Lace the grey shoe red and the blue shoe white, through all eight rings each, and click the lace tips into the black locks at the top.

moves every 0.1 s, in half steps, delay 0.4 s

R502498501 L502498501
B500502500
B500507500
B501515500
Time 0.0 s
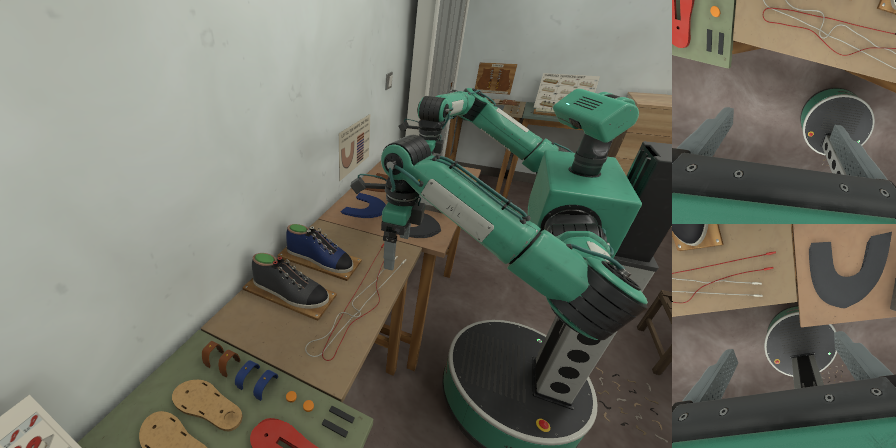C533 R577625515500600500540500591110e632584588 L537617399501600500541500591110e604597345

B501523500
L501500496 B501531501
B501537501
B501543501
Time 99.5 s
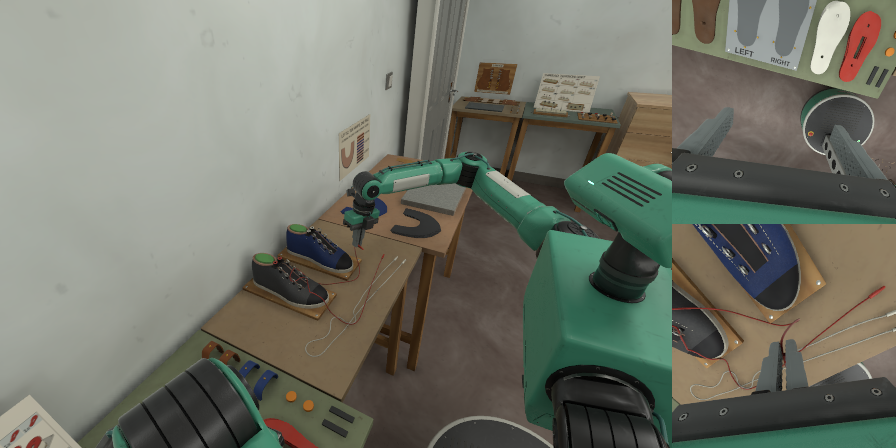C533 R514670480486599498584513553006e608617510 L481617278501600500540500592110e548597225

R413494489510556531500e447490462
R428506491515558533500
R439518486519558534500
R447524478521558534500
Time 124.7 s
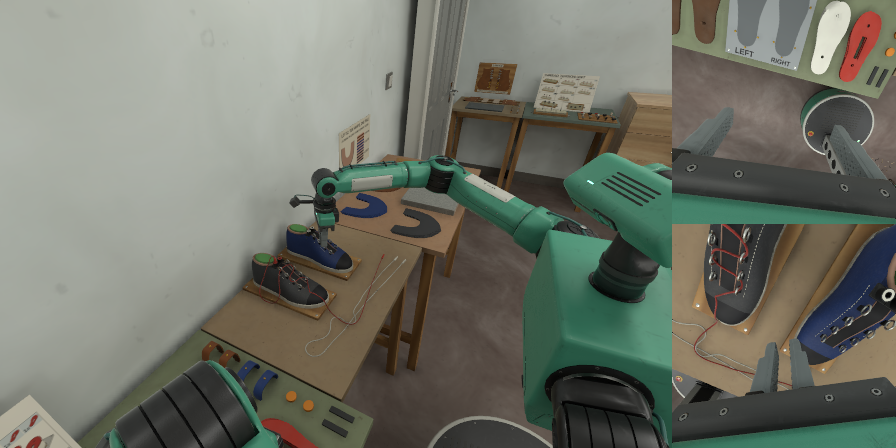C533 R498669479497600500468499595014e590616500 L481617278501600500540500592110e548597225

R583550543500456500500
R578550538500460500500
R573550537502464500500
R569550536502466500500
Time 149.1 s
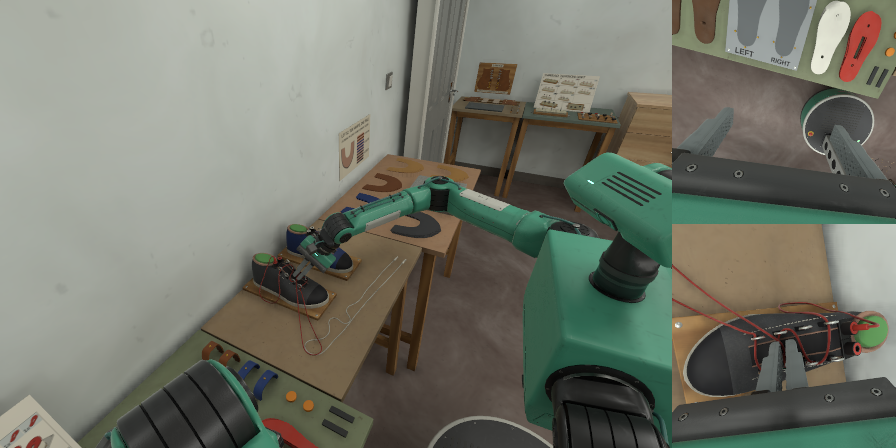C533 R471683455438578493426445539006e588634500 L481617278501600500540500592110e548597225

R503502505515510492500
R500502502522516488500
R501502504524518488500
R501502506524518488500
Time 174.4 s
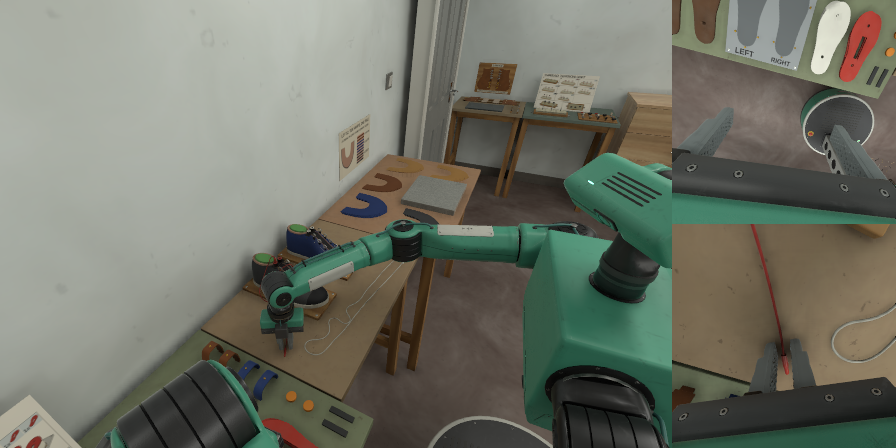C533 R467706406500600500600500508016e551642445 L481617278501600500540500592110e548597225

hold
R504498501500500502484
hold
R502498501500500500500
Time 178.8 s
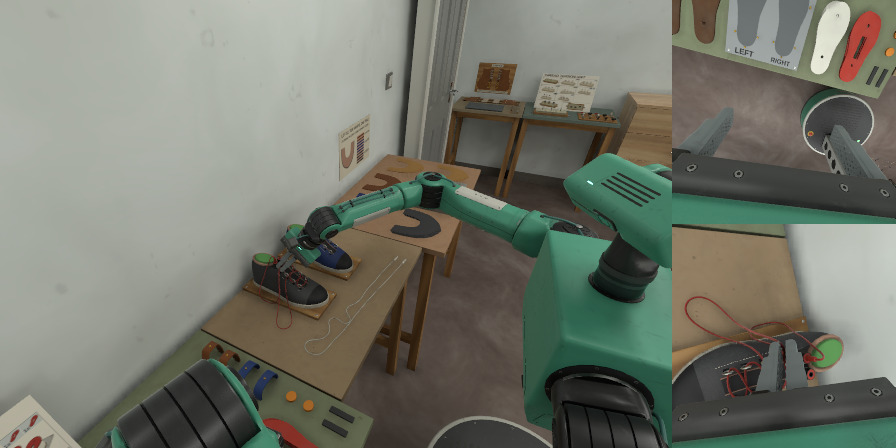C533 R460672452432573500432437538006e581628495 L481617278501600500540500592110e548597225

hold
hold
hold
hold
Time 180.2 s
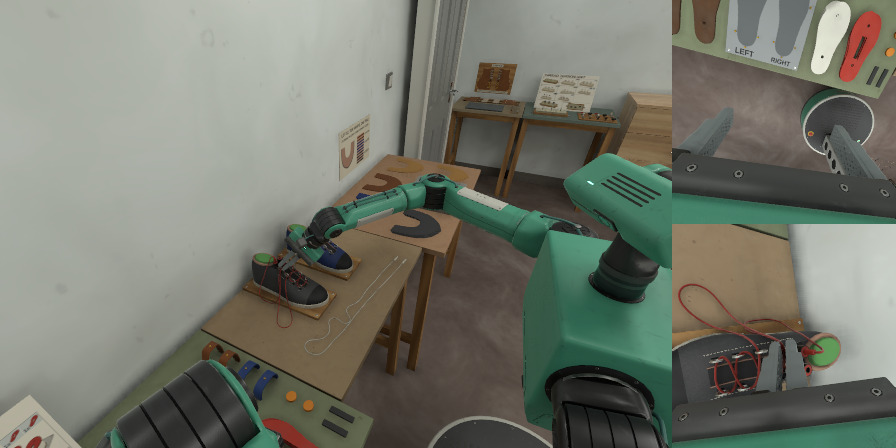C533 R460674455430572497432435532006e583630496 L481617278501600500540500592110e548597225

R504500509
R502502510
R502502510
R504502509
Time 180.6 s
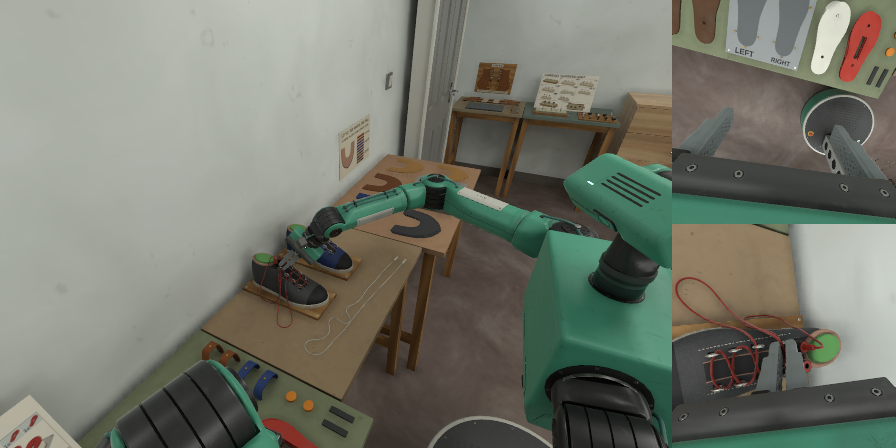C533 R461674457431572497431435532006e584630497 L481617278501600500540500592110e548597225

R506500507
R505498505
R505496505
R507496504
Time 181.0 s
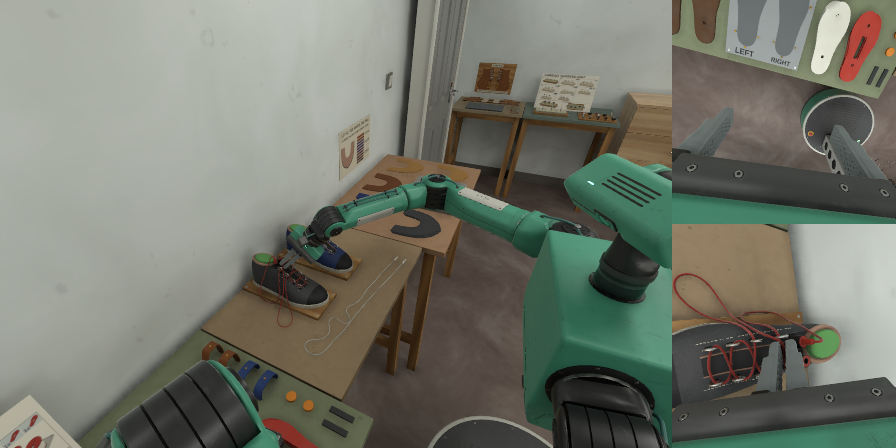C533 R461675459431572497431435532006e584631497 L481617278501600500540500592110e548597225

R505498505
R504500507
R504502507504504499500
R503502505513512493500
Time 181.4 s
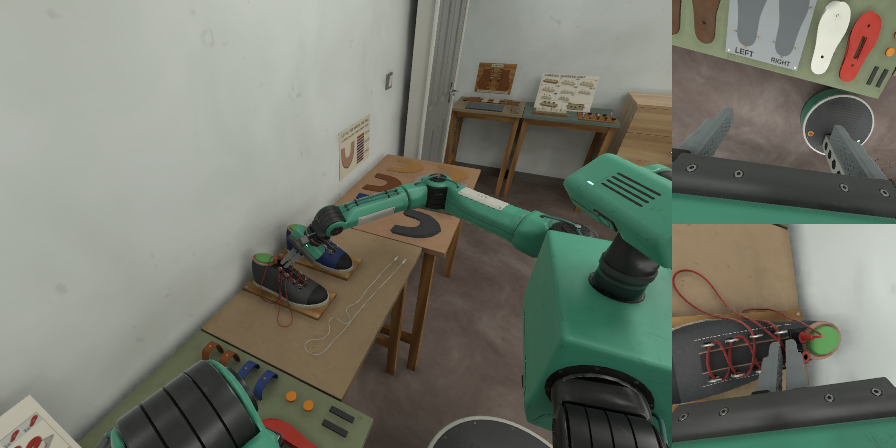C533 R462675460431572497431435532006e585631498 L481617278501600500540500592110e548597225

R501502504520518489500
R499502504522522488500
R502504508522522490500
R502502508520520491500e465478466
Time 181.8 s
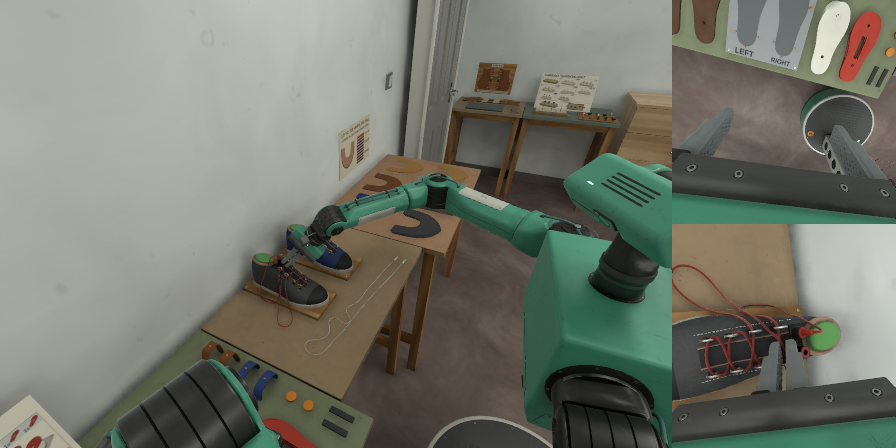C533 R462676461432574502431435532006e584630497 L481617278501600500540500592110e548597225

R503500505515514492500
R503498503507508496500
hold
hold
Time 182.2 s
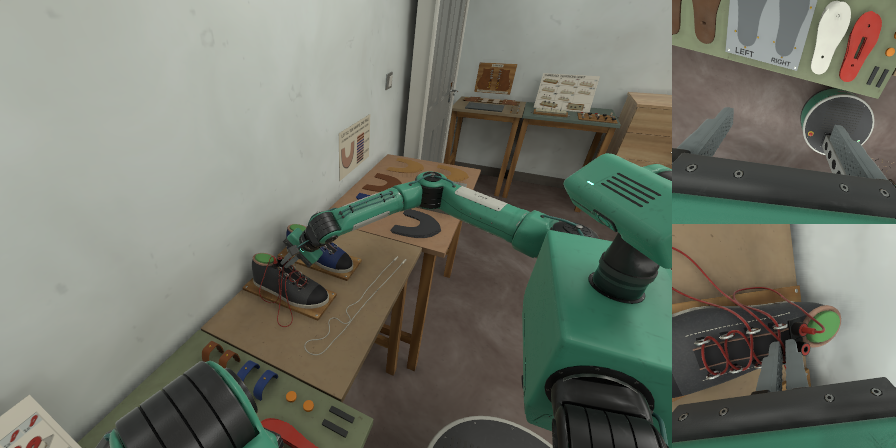C533 R461676462440576525431435532006e577625490 L481617278501600500540500592110e548597225

R503498503500500500510
R503498503500500500507
hold
hold
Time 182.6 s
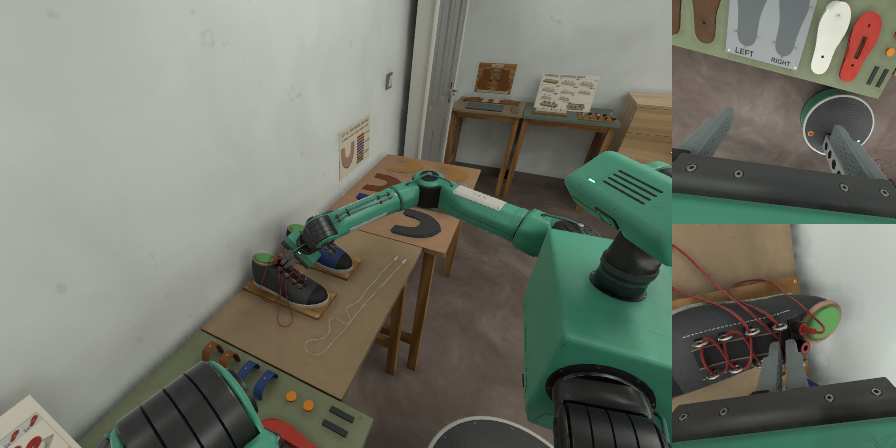C533 R461676462442576529431436532006e575624489 L481617278501600500540500592110e548596225

R505498503
R510490500500502500500
R517482496498504500500
R522480505
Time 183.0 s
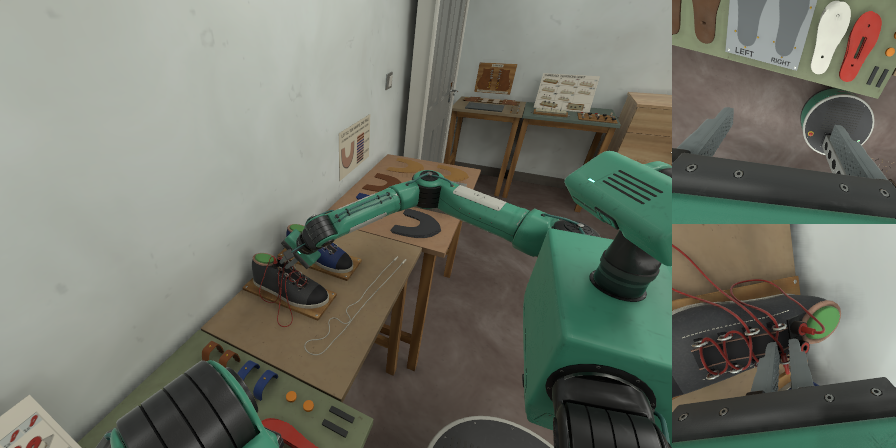C533 R461676462442576529431436532012e575624489 L481617278501600500540500592110e548596225

R523486517499502502500
R519494526
R514498523
R510500514
hold
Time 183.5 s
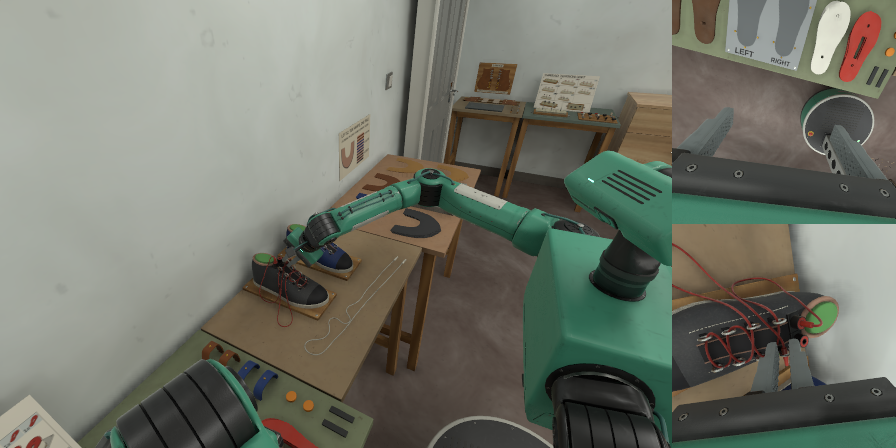C533 R465674463443576529432436534013e578623492 L481617278501600500540500592110e548597225

hold
hold
R500504506491492504500
R495512512484486508500
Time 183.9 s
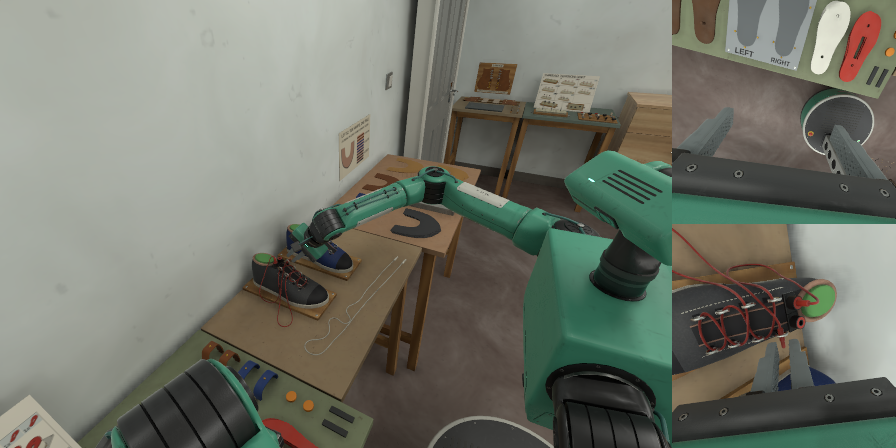C533 R467673467442576529432435535013e580623494 L481617278501600500540500592110e548597225

R493516514487488507500
R491514506495494503500
R494508501
hold
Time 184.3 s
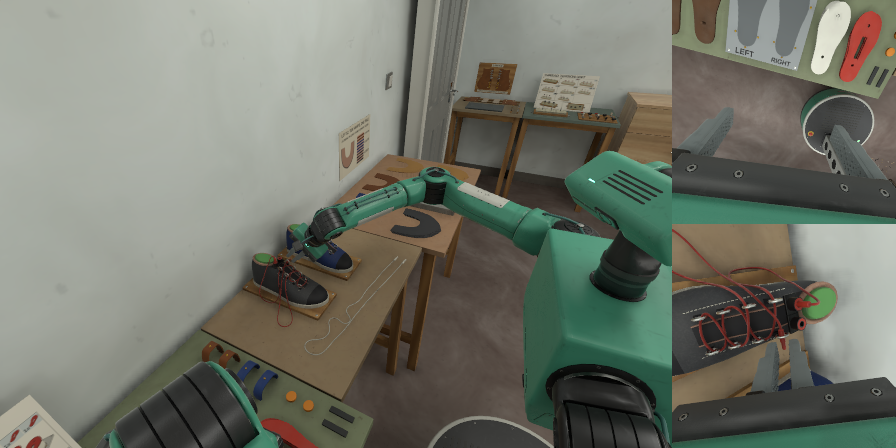C533 R466675468439576522432436535013e583625496 L481617278501600500540500592110e548597225

hold
R503498503498500500500
hold
hold
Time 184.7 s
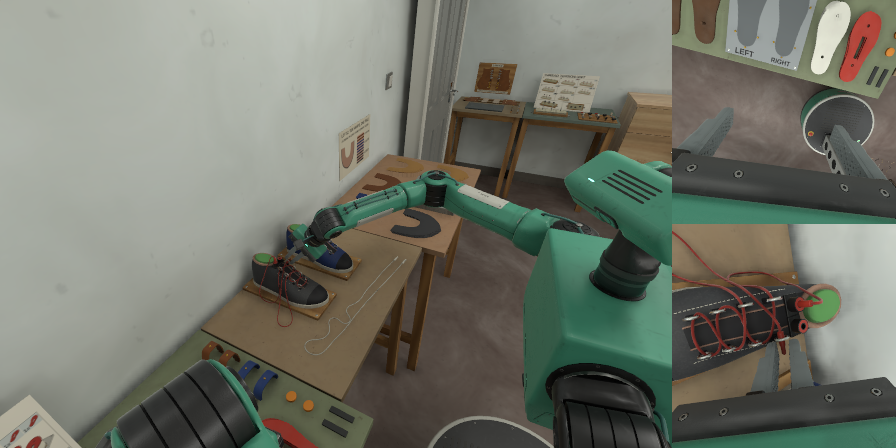C533 R464677468438576519432435535013e583627496 L481617278501600500540500592110e548597225

R504498499500500500488
hold
hold
R502498501
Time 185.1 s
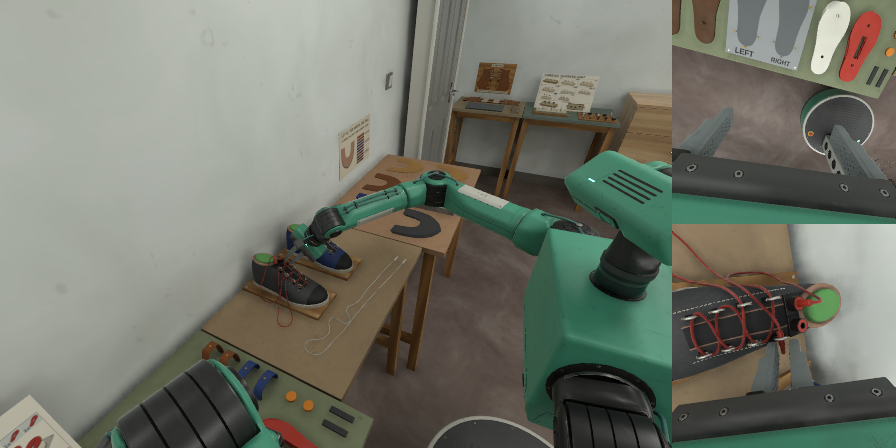C533 R464677469437576518432436535013e583628496 L481617278501600500540500592110e548597225

R503498503
R510498514
R516498523500504500500
R524496521496520493500e502488500
R528494512492538485500e481478482
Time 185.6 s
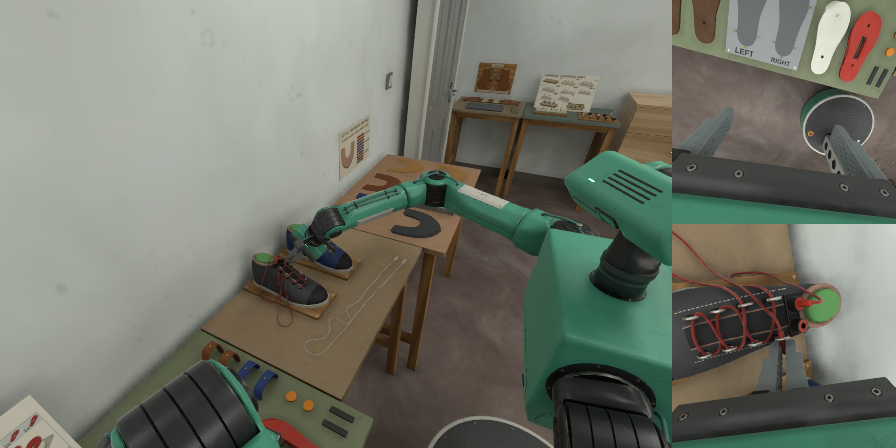C533 R464677468438576518432436535006e583627497 L481617278501600500540500592110e548597225

R529490499491550480500
R531492492490558476500
R532494490488562476500
R536496487487562481500
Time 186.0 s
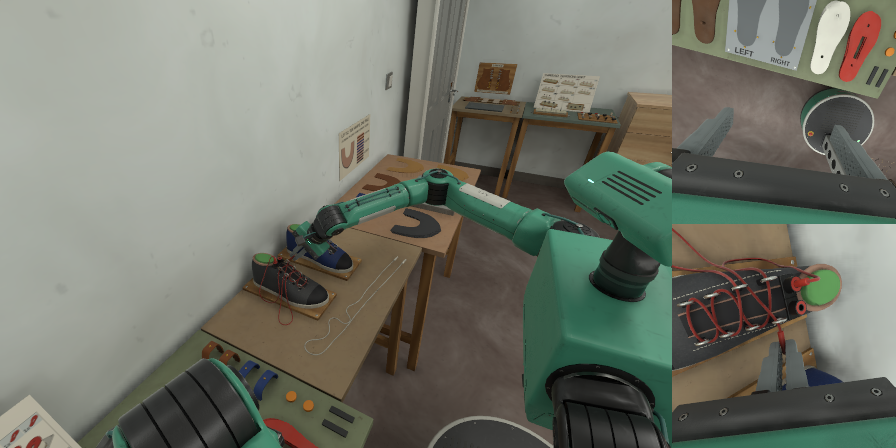C533 R469677473444579524435440547006e584625497 L481617278501600500540500592110e548597225

R541500482486564485500
R548508476485564491500e478500477
R552516470485564500500
R557520465485564506500
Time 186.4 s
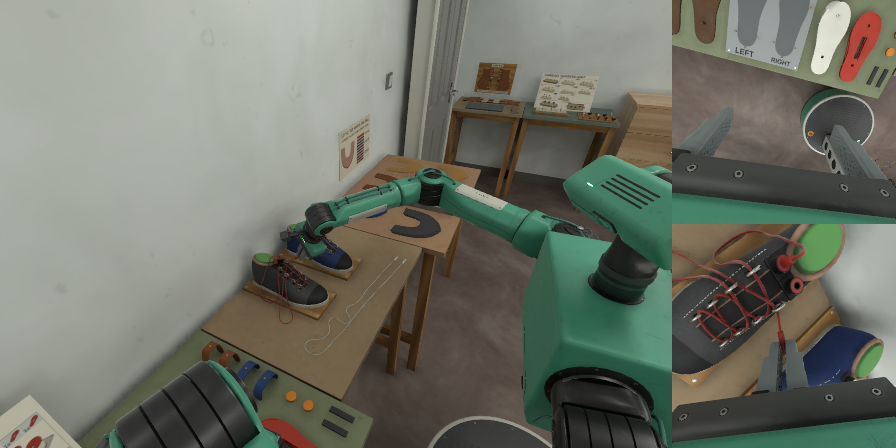C533 R475676470472589536454455577006e575622488 L481617278501600500540500592110e548597225

R561526462485566506500
R561526462485564508500
R560526460485564508500e512522514
R561524462484566508500
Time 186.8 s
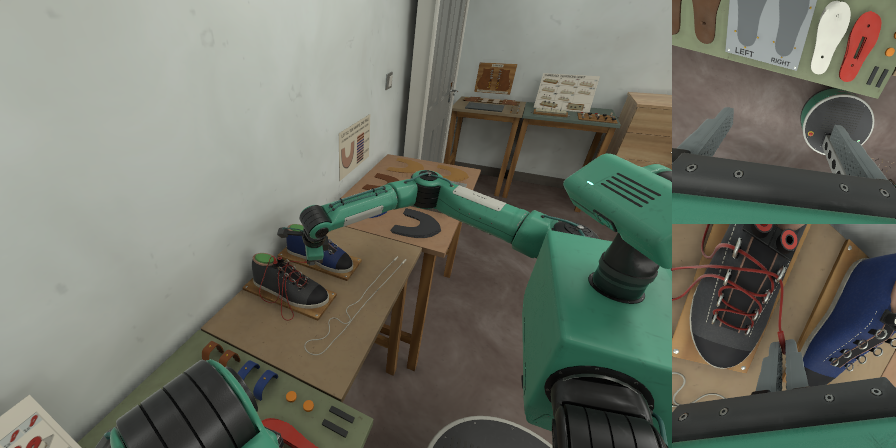C533 R486679464491593535496465594006e574624487 L481617278501600500540500592110e548597225

R560524460484566508500
R561526462485566508500
R559526463485564508500
R559524463485564508500e526526522
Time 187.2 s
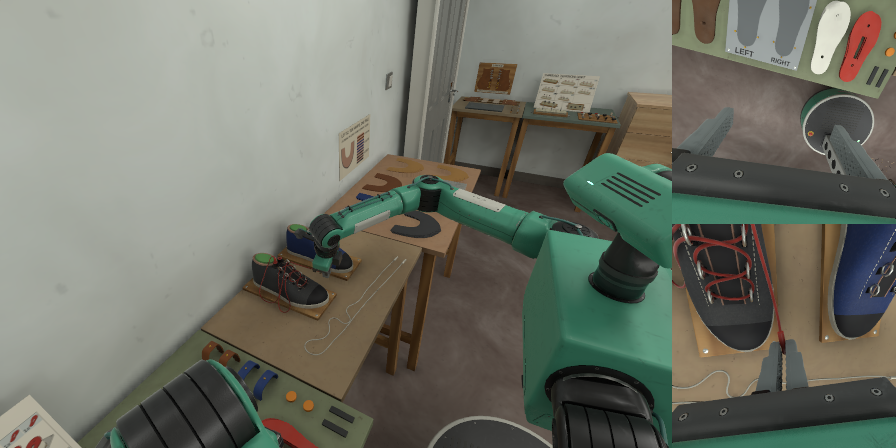C533 R498684455500596527543476587006e577629491 L481617278501600500540500592110e548597225

R560526460485566508500
R560524460485566508500
R560524460484564508500
R557526455485562508500
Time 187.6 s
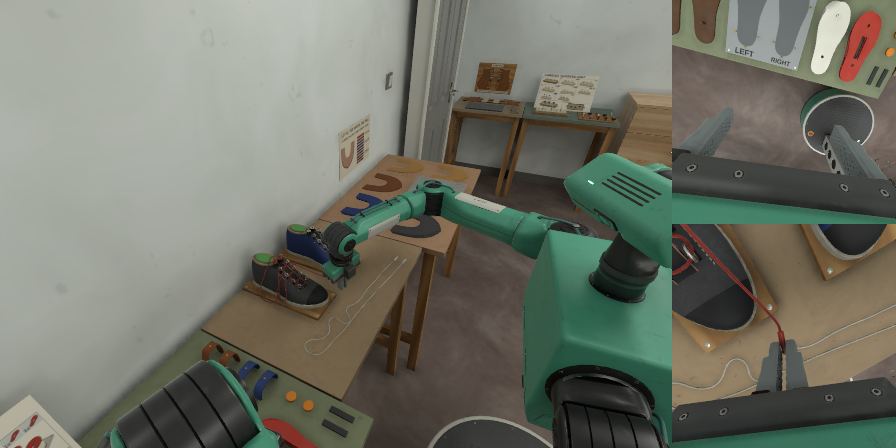C533 R511690447503599515580488559006e582636495 L481617278501600500540500592110e548597225

R545528441489550505500
R531528428493534504500
R516524424497516503500
R504520433498506500500
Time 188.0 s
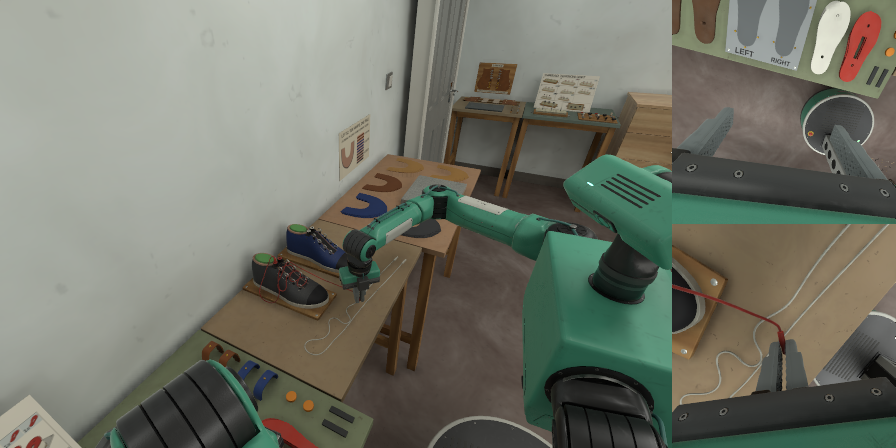C533 R523696437501600504599498515006e589643500 L481617278501600500540500592110e548597225

R501518473e484508484
R503516512
R502514526
R503514522
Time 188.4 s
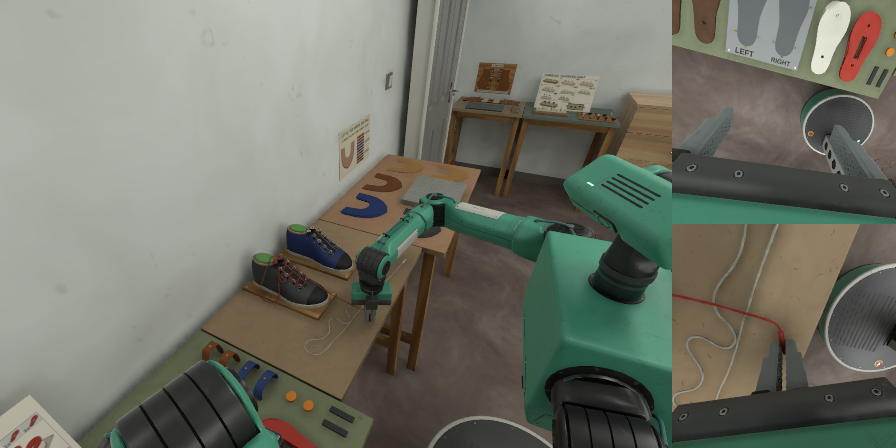C533 R527702422500600500600500499006e584649495 L481617278501600500540500592110e548597225

R501508512
hold
hold
hold
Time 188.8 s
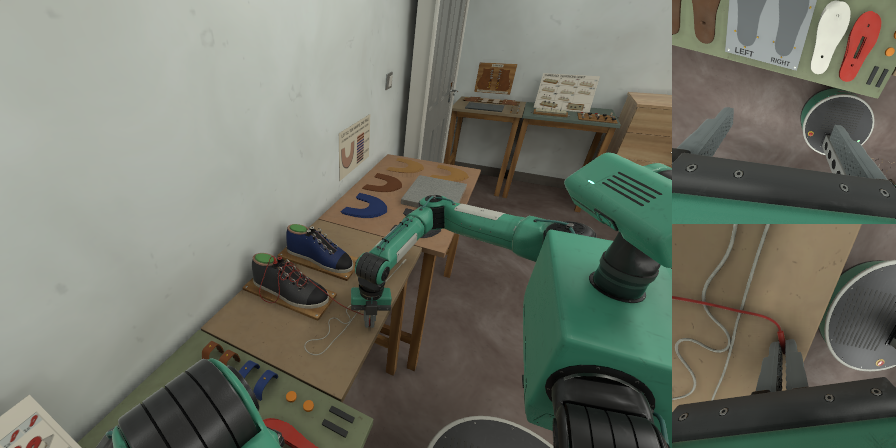C533 R527705425500600500600500499006e586650497 L481617278501600500540500592110e548597225

R502498501
hold
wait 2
R502498500500500500510
hold
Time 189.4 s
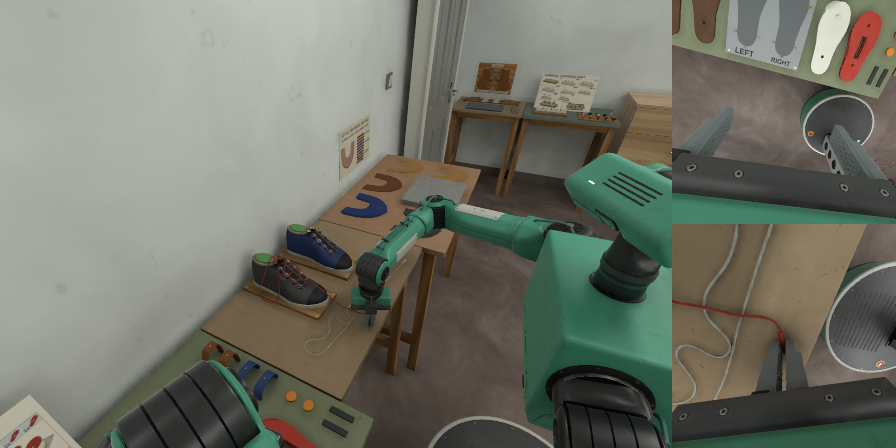C533 R527705426500600500600500499006e587650497 L481617278501600500540500592110e548597225

hold
hold
hold
R503496503490500500500
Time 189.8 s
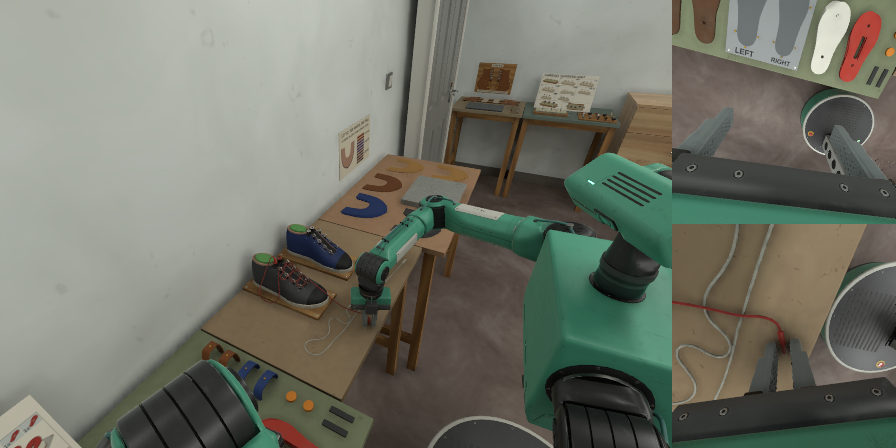C533 R527705425500600500600500499016e586650497 L481617278501600500540500592110e548597225

R501492504478500501500
R502492508461500501500
R502492508449498502500
R502492510441500502500
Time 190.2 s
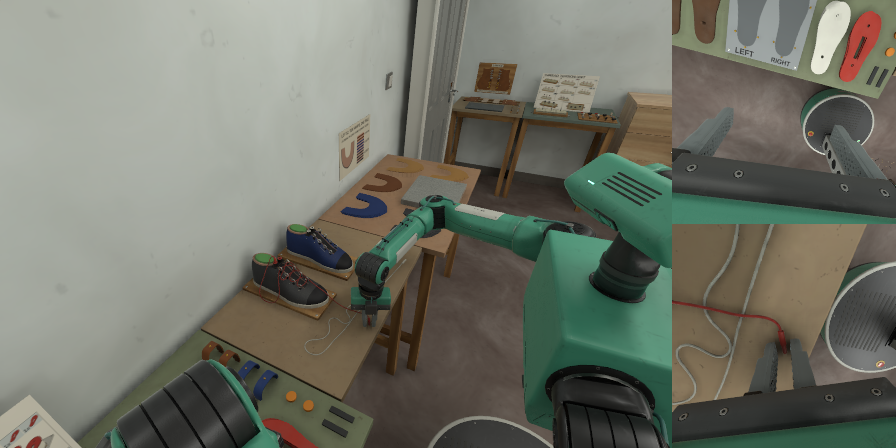C533 R527705425500600497600500499016e587650498 L481617278501600500540500592110e548597225

R500490510438500501500
R500492510438500501500
R500492510440500501500
R502494510451500502500e540538502
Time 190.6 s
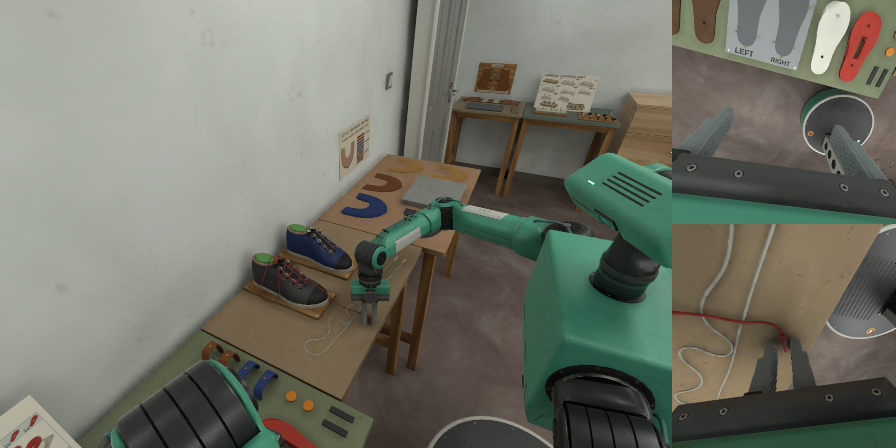C533 R527704427499593463600500499016e601657504 L481617278501600500540500592110e548597225

R502496508461500501500
R503496503478500501500
R502498501492500500500
hold
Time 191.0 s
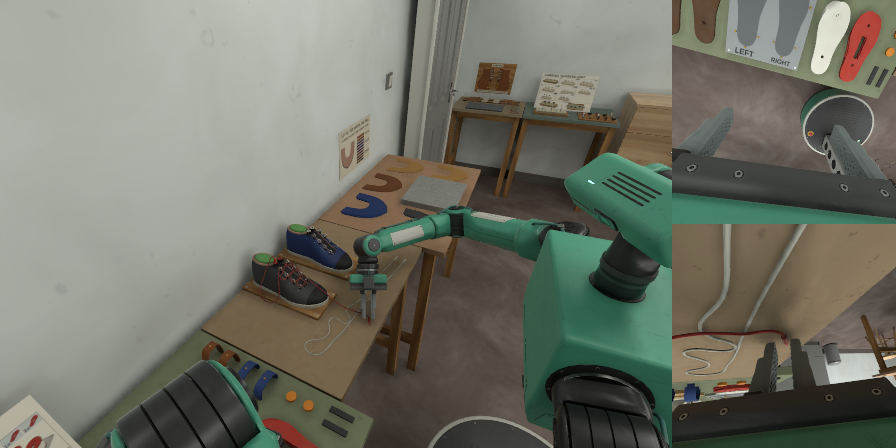C533 R527702429499569428600500499016e612667506 L481617278501600500540500592110e548597225

hold
hold
hold
R504500499
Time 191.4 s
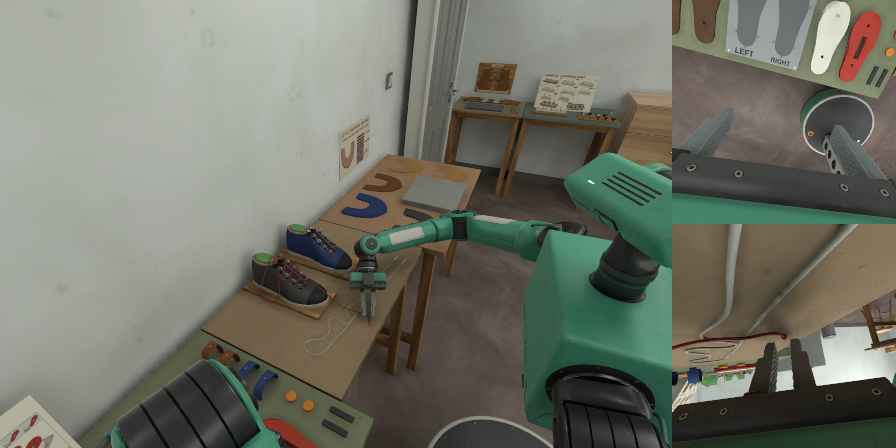C533 R527702429499561421600500499016e614670506 L481617278501600500540500592110e548597225

R505502497500498500500
R505506495500496500500
R505508497500496500500
R504506499
R502504500
R502506500
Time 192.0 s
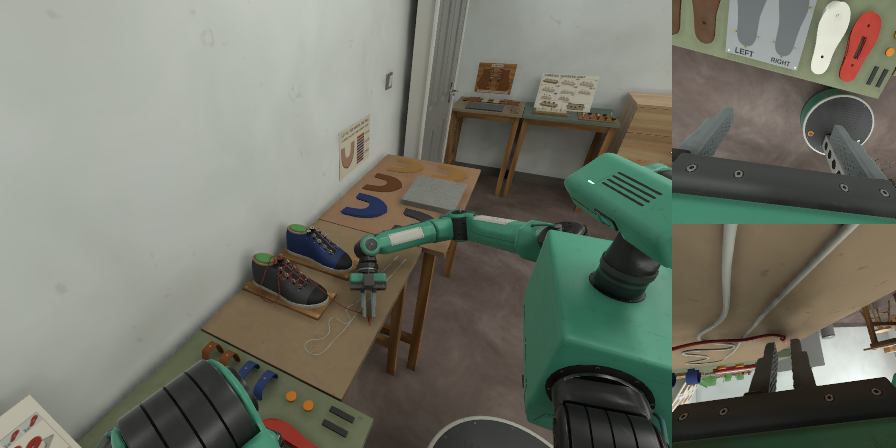C533 R528703428501561421600500501016e614670506 L481617278501600500540500592110e548597225

R502498500
hold
hold
hold
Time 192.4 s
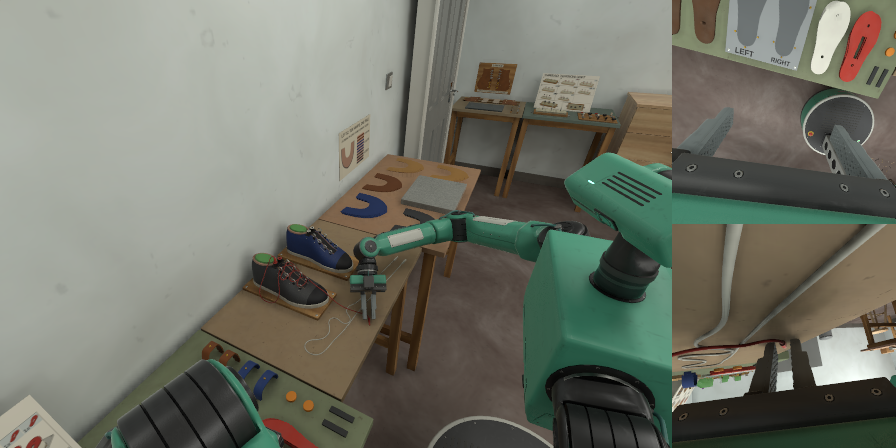C533 R528704428501561421600500502016e614671505 L481617278501600500540500592110e548597225

hold
hold
R502498501500500500484
hold
hold
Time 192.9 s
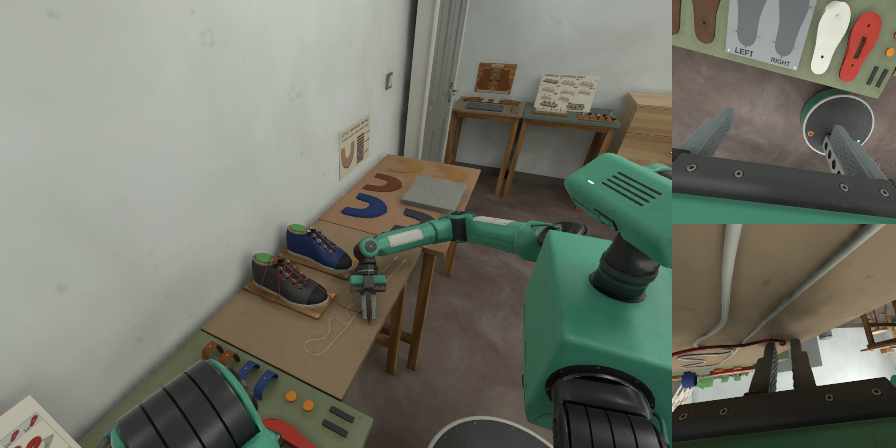C533 R528704428501561421600500502016e613670505 L481617278501600500540500592110e548597225

hold
R502496500
R502482500511500501500
R504462499521500501500
R507446504531498500500
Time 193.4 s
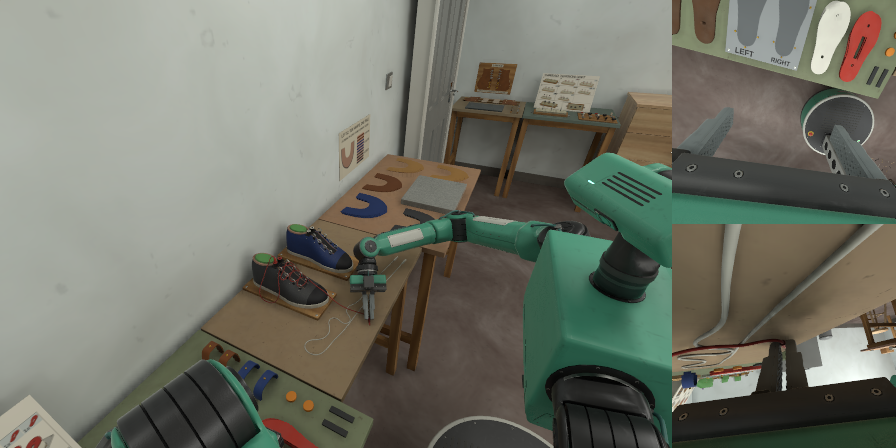C533 R528704428501562421600500502006e614670505 L481617278501600500540500592110e548597225

R515438511537494501500
R535442532538484505500
R555450556534476506500
R567460572531470507500
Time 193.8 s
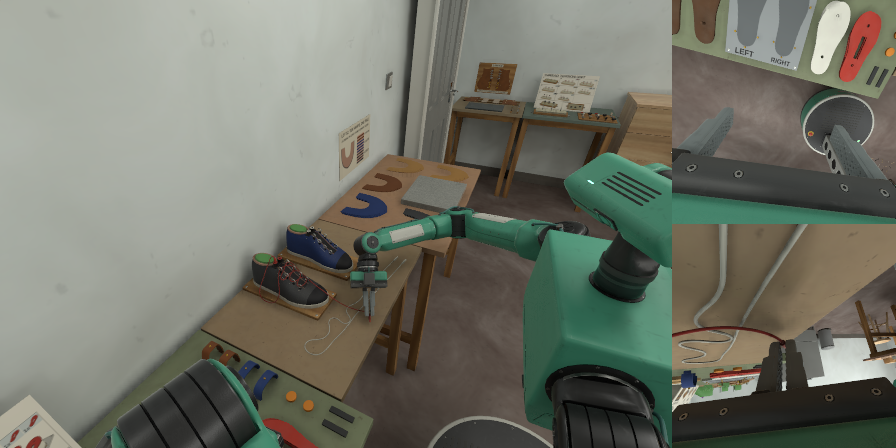C533 R528697428501572431600500502006e611664507 L481617278501600500540500592110e548597225

R573468579529466507500
R574470580531464507500
R561466580531464507500e540456519
R512456571529468509500
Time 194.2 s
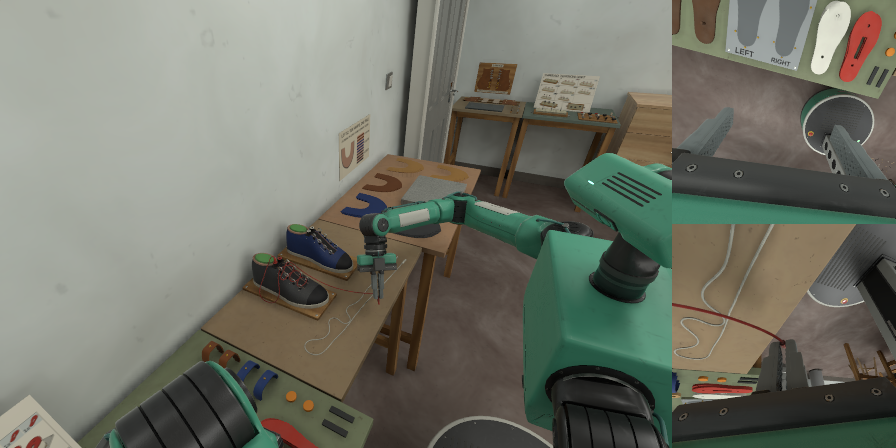C533 R538686439506588453598503518006e614652512 L481617278501600500540500592110e548597225

R459446560528472512500
R422446544526476512500
R407448532524482513500
R402450529522484513500e423458472
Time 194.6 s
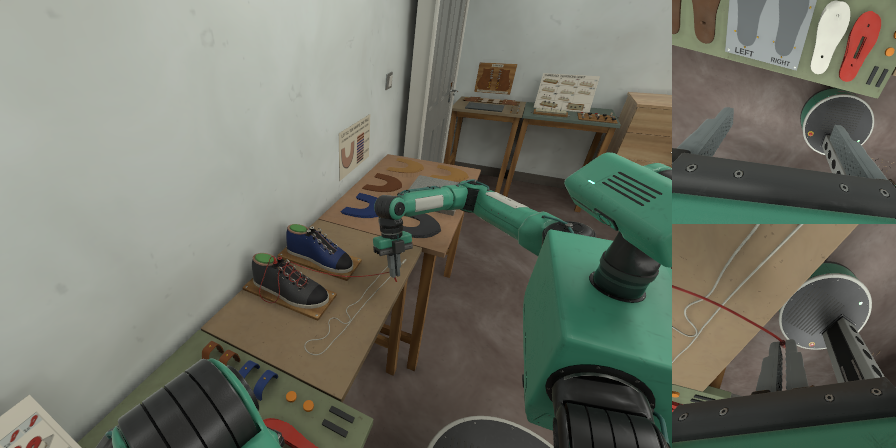C533 R548678456510596475590502543006e621643515 L481617278501600500540500592110e548597225

R402452529520484516500e435444473
R401456531521482517500e439446470 Le498496500
R398460530521482517500e442456467
R396470530519482518500
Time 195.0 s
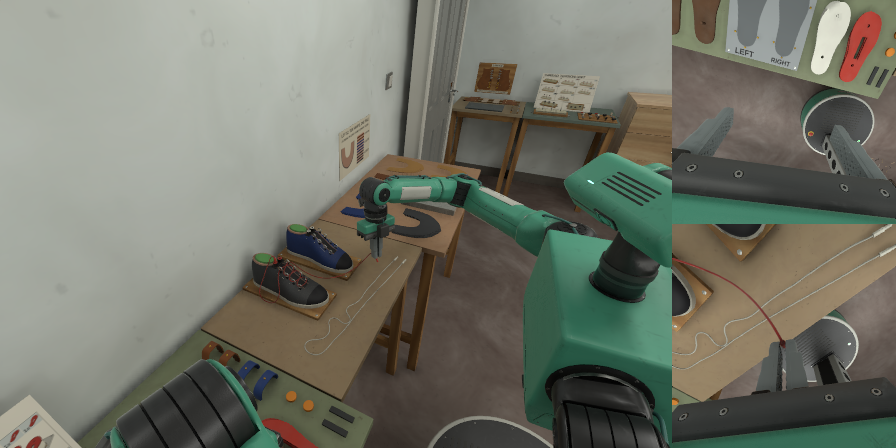C533 R529667464504600494583500556006e606635511 L481617278501600500540500592110e548597225

R395472533519482520500
R395478534520482522500
R395484533520482522500
R398488528520482524500
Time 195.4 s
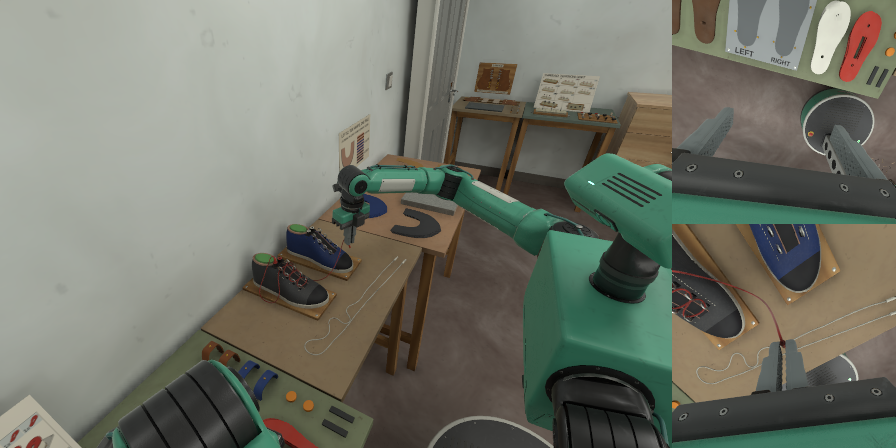C533 R507659470492599508575501566006e594626504 L481617278501600500540500592110e548597225

R398492521520480524500
R408502502518480524500
R418512484517480525500
R432520468514482523500
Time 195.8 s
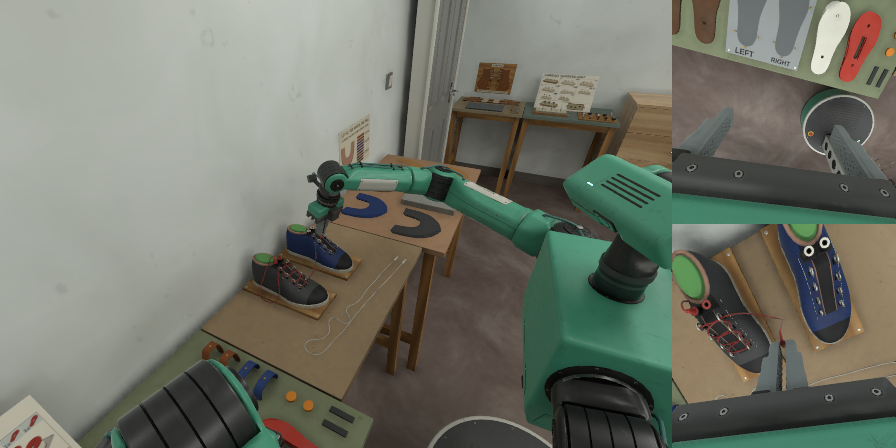C533 R485655477476595520565501576006e583623496 L481617278501600500540500592110e548597225

R446526458512484522500
R454530456511486520500
R461530460510486516500
R477530473505492511500
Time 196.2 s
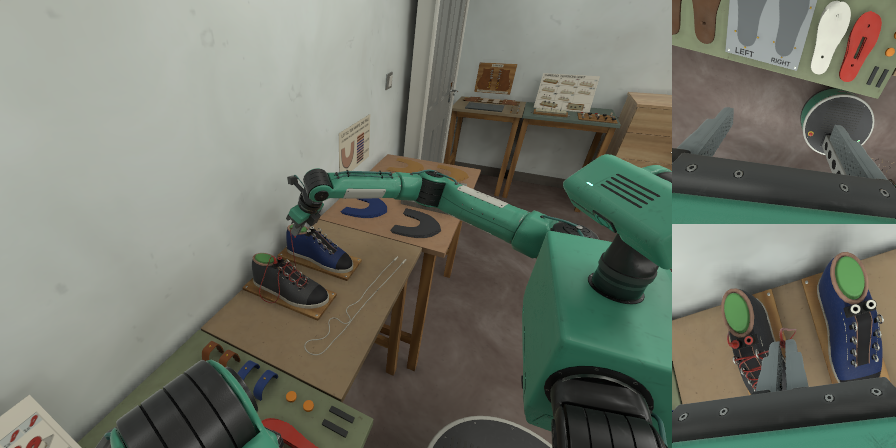C533 R467657475458587527554500584006e576625490 L481617278501600500540500592110e548597225

R491528488501496506500e495516495
R500516498e498506499
hold
R504500501
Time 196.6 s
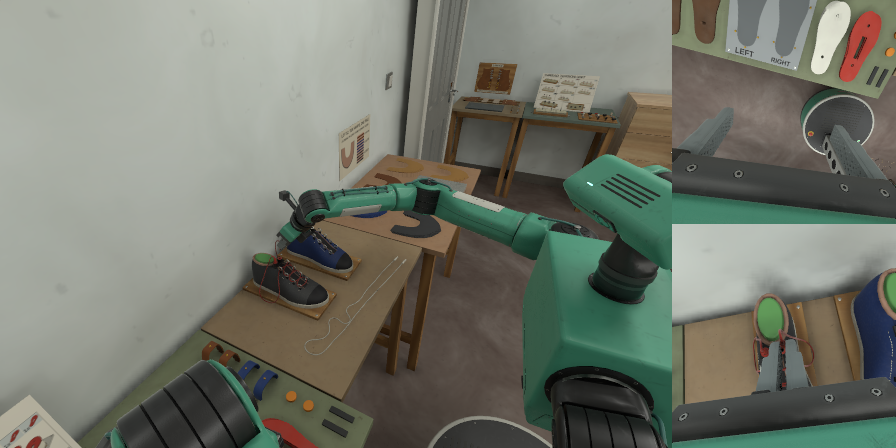C533 R458664466446579528546500589006e573631487 L481617278501600500540500592110e548597225

hold
hold
R505504503
R505510503
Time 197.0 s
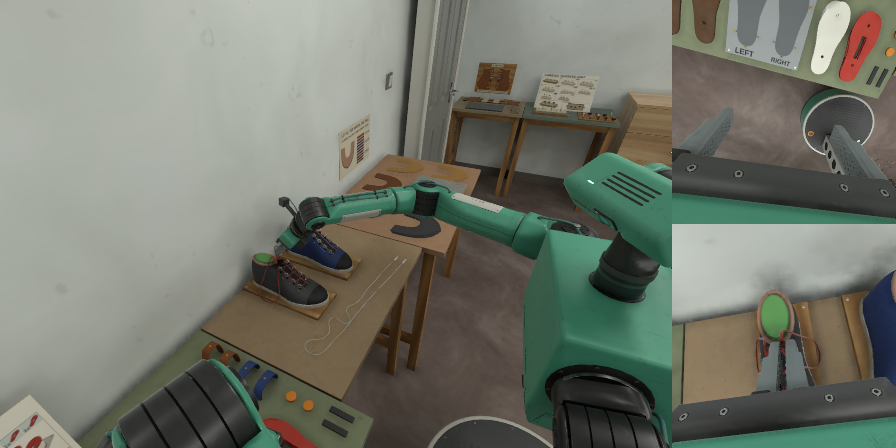C533 R458666466445579528545500589006e573631487 L481617278501600500540500592110e548597225

R504514501500498500500
R504512501
R502510501
R502508501
